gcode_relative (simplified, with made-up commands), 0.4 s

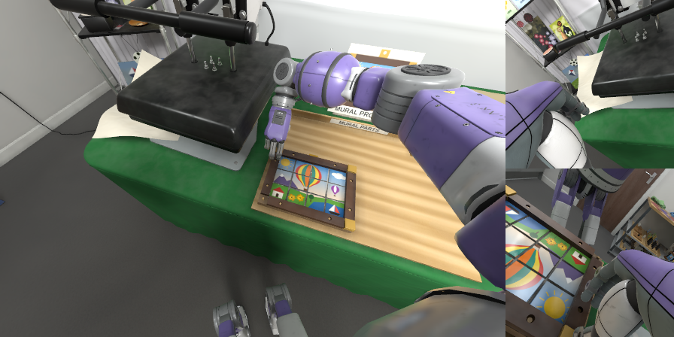R 492 -200 60, -4 2 -100, -82 57 4, 33, tips 15 23 124, 24 70 126, 6 71 125, -10 40 66. L 357 239 408, 0 0 -100, -100 0 0, 96, tips 15 12 123, 21 -106 124, 4 -106 125, -13 -107 122. Base. Head -16 57. Camera 158 -19 520, 53 -15 -84, -28 -96 0

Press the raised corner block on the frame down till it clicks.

T1 G91 G1 X-0.1 Y-0.1 Z-9.0
